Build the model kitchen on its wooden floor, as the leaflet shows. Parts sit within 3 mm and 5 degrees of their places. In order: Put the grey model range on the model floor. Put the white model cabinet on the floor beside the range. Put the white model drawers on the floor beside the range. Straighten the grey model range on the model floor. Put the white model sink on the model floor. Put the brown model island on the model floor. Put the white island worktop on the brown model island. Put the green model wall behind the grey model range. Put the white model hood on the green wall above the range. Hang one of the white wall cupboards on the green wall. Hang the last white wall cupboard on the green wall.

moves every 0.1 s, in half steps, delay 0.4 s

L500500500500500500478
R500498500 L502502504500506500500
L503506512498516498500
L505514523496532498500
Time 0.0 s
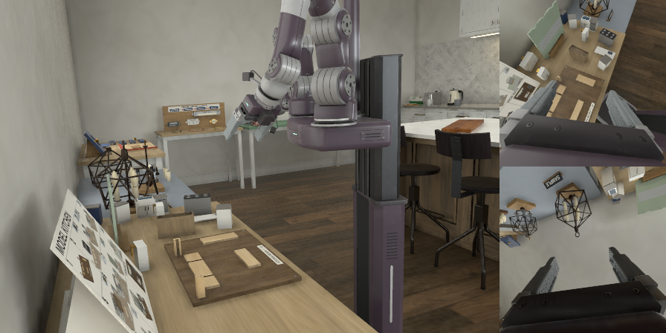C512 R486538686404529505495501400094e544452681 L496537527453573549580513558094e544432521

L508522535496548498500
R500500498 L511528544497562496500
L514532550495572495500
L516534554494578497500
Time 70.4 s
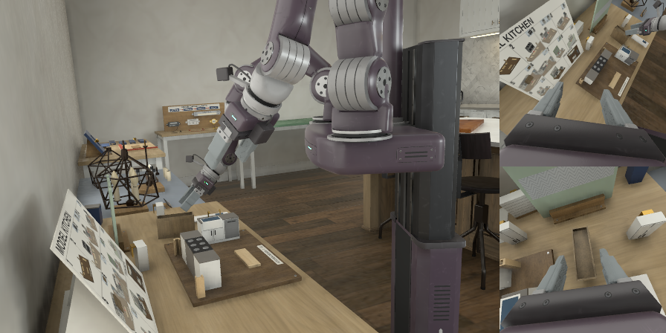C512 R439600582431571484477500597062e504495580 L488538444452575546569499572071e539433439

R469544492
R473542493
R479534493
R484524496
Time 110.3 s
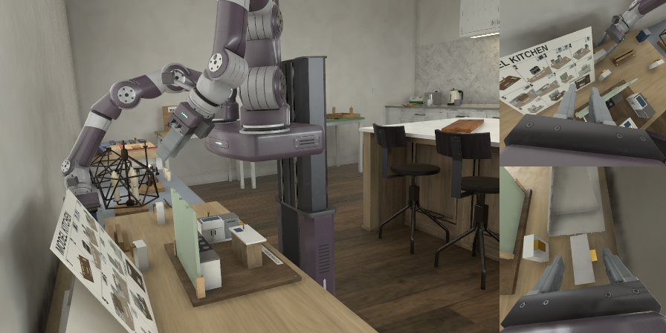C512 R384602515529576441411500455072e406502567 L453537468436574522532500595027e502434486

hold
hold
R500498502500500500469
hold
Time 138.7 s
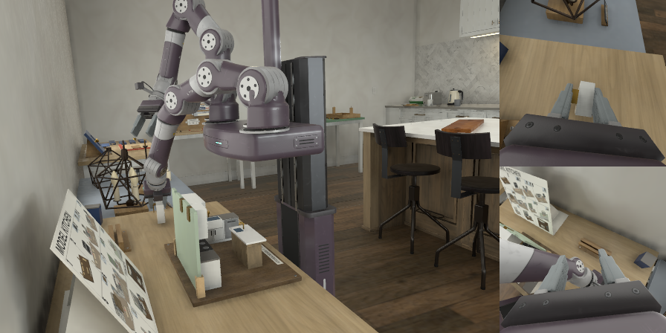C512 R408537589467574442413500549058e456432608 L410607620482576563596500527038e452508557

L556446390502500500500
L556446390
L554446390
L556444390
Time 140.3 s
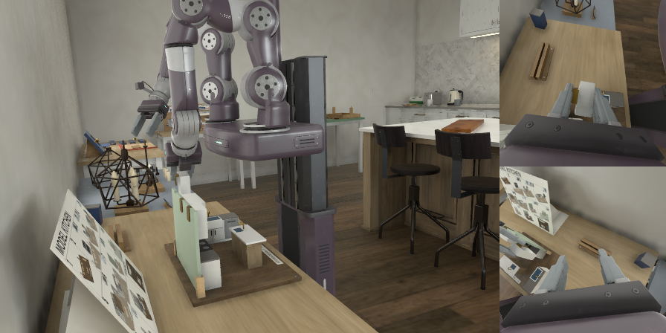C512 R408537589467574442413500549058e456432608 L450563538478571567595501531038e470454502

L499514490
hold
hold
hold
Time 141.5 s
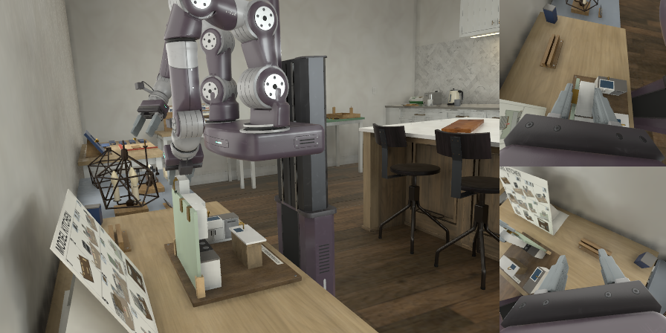C512 R408537589467574442413499549058e456432608 L451563522474570566594501535038e473454487

L502510498
L502510498
L502510500
L502512500
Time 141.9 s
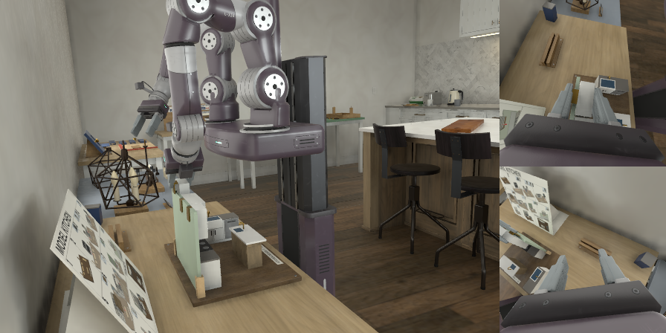C512 R408537589467574442413499549058e456432608 L450566522474570566594501535038e471456486

L500510500
L500510500
L502510500
L502510498
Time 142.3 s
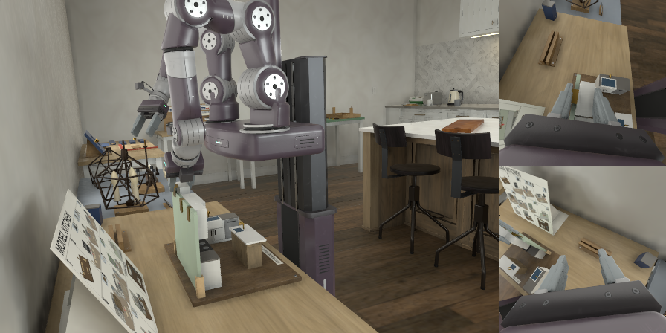C512 R408537589467574442413499549058e456432608 L451568522474570566594501535038e470458485

L502508498
L502504496
L505502493
L503502492496500500500
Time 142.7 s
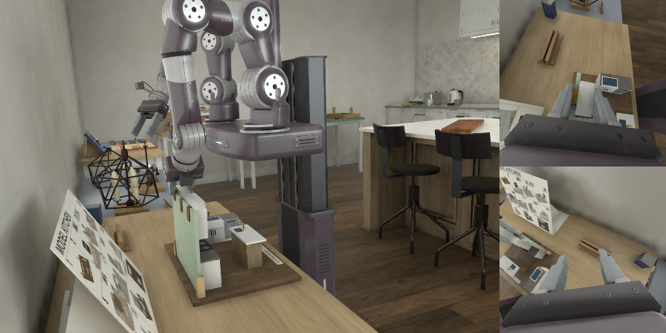C512 R408537589467574442413499549058e456432608 L450570522474570566594501535038e469461485

L502504496492498497500
L502506498490498497500
L502506498492500497500
L502504500494500497500
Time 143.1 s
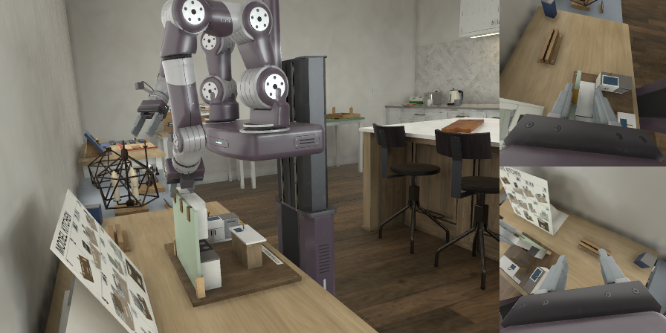C512 R408537589467574442413499549058e456432608 L451571521474570567594501535038e469462484

hold
L502500500500500500500
hold
hold
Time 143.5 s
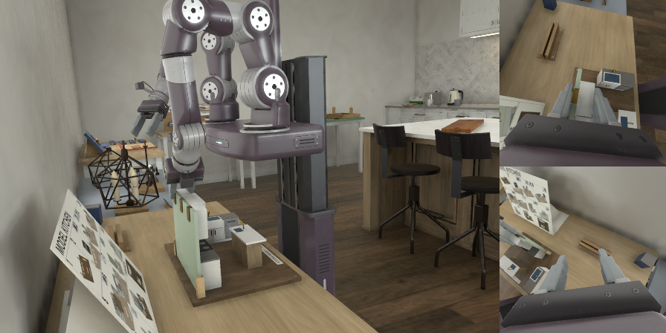C512 R408537589467574442413499549058e456432608 L451573521475575562594502535038e469461486

L498500498500500498500
L494500497502500496500
L493500495503500494500
L493500495503500492500
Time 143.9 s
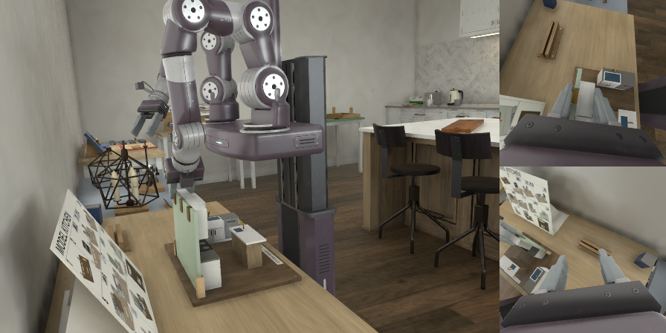C512 R408537589467574442413499549058e456432608 L451573521475575561594502535038e469461487

L493500495
L492500497503500494500
L489500495503500494500
L502500498500500500500
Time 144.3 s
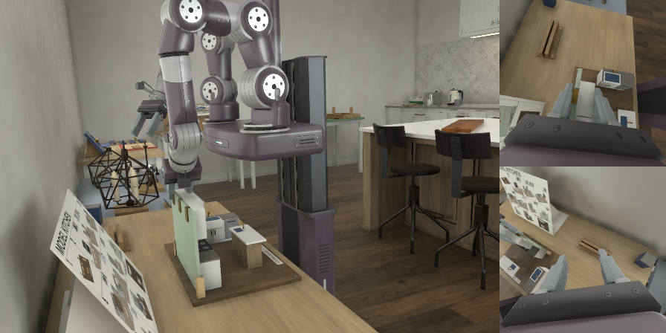C512 R408537589467574442413499549058e456432608 L450573521477575562594499535038e467461487

hold
hold
hold
hold
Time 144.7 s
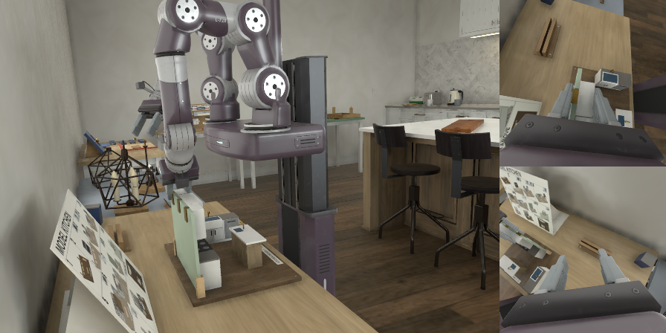C512 R409536589467574442413499549058e456432608 L449573521481575564594494535038e465461486

hold
L504500500
L506500501
L508500501500500502500
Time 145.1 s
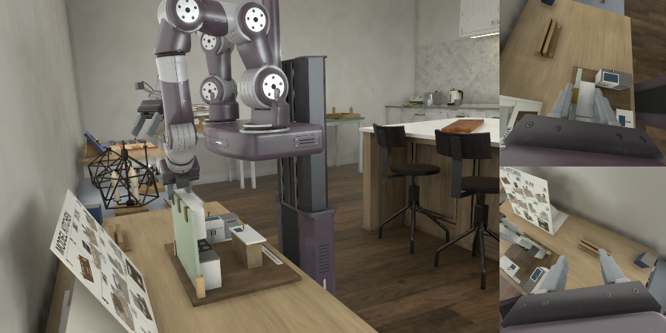C512 R408537589467574442413500549058e456432608 L449573521480575563594495535038e466461486

L506500501
L504500500
L504500500500500500520
hold
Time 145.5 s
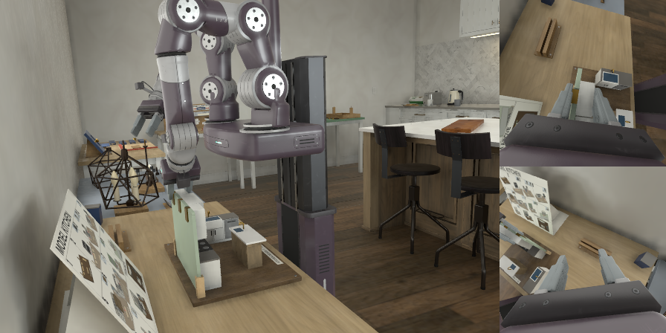C512 R408537589467574442413499549058e456432608 L450573521480575563594496535038e466461486

hold
hold
hold
hold
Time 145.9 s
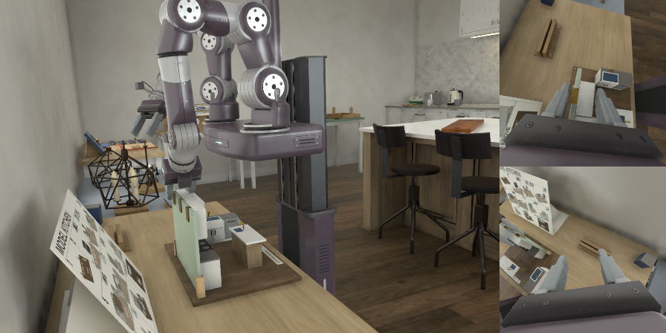C512 R408537589467574442413499549058e456432608 L450573521479575563594497535049e467461486

L503484490
L508466483
L509442477
L509422479
L508414487500500500500
L504420497500500500536
L502438500
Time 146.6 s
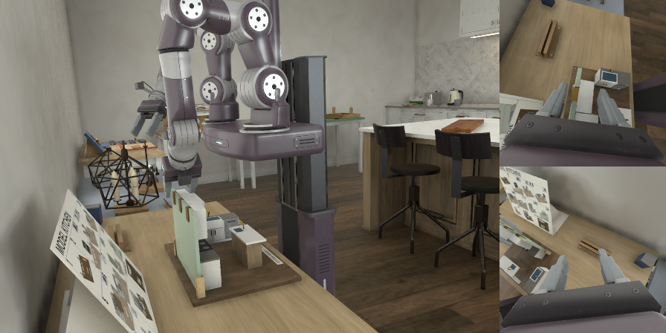C512 R408537589467574442413500549058e456432608 L451571520479575563594497535058e469458486

L500458502
L500478500
hold
hold
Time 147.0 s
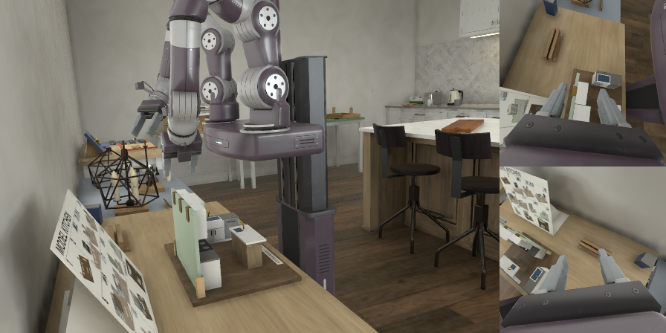C512 R408537589467574442413499549058e456432608 L452554516479575562593497535062e479443489

hold
hold
hold
hold
